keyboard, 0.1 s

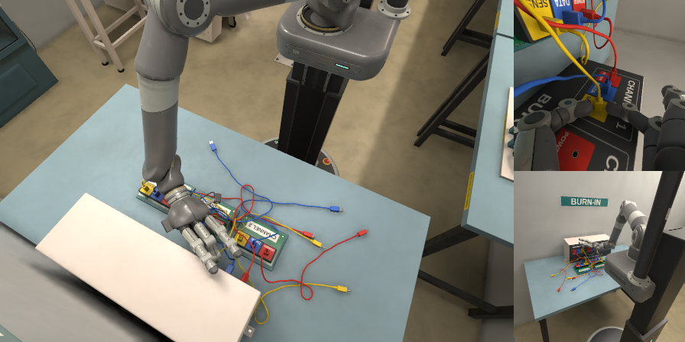R -97 712 136, 51 32 -80, 34 -93 -15, 20, tips 0 -23 158, 30 110 168, 0 20 160, -30 110 168. Base. Camera 839, 1 87 49, 100 -1 0

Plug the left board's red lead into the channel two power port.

> a1 r1 w2 thumb 0 -2 0 index 0 2 -2 middle 0 3 0 ring 0 3 -2
